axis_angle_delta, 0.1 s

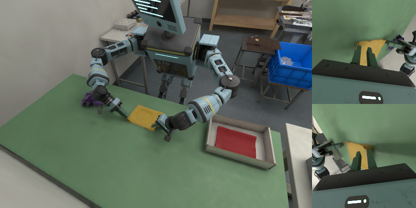R 613 -97 39, 1 73 -68, -1 -68 -73, 18. L 618 103 35, -1 -73 -69, 0 -69 73, 18. Base. Camera 1038 339 751, -60 -31 -73, -41 91 -5

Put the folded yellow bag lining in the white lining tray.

right position: -0.3 -1.7 2.3; rotation: -0.14 0.65 0.75 0.1
left position: -0.2 2.0 2.0; rotation: -0.58 0.25 -0.77 0.1
base: 0.0 0.0 0.0
